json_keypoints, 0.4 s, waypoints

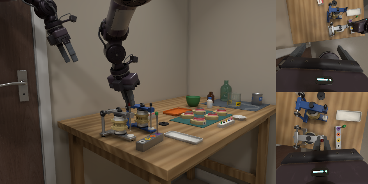R 583 -188 154, 42 2 -91, 4 -100 -1, 10. L 498 57 326, 38 -15 -91, -36 -93 0, 110. Camera -42 -687 299, 80 59 -13, 59 -81 -1
{"right": {"points": [532.1, -190.8, 262.5, 582.0, -172.7, 153.8, 583.1, -203.0, 153.5]}, "left": {"points": [452.9, 74.1, 435.7, 474.4, -3.9, 325.9, 521.8, 117.2, 326.0]}}

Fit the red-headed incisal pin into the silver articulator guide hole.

{"right": {"points": [531.7, -190.3, 243.9, 582.0, -177.0, 135.2, 582.7, -197.0, 135.0]}, "left": {"points": [452.9, 74.6, 435.6, 474.5, -3.6, 325.8, 521.8, 117.5, 325.9]}}
